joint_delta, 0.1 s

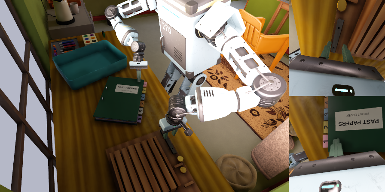R joints 82 31 -112 126 -152 50 50, 302 5 55, 22 53 -82, 92 -40 -1, 0. L joints 56 82 -66 114 75 -71 120, 348 441 82, 2 -1 -100, 100 -5 2, 35. Torso joints 494. Base. Camera 664 774 813, -32 -61 -73, -90 44 2

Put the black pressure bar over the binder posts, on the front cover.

R499499499497501500499500 L466513485511455577519500
